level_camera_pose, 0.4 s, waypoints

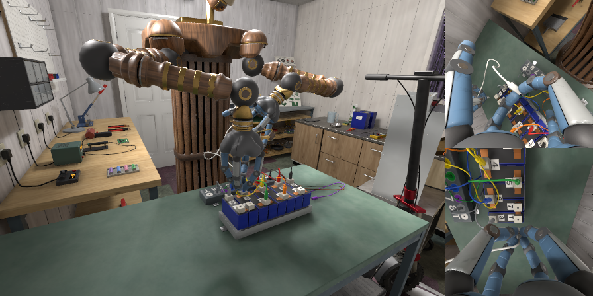R 60 333 612, 0 100 0, -32 0 -95, 7, tips 0 -15 178, 14 1 181, 0 11 178, -13 -1 178. L 95 236 875, -67 71 -21, -30 -1 95, 6, tips 0 13 162, 121 0 176, 0 -13 162, -116 0 177. Base. Camera 529, 0 33 94, 100 -1 0
R515583403500600500468500405007t500500500i500500500m500500500r500500500 L524559469433571479470499595006t500500500i500500500m500500500r500500500 B500500500

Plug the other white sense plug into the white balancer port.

R516583403500600500468500405000t498517489i485494492m497484490r521499487 L524560469433571479470499595000t500490493m500515489
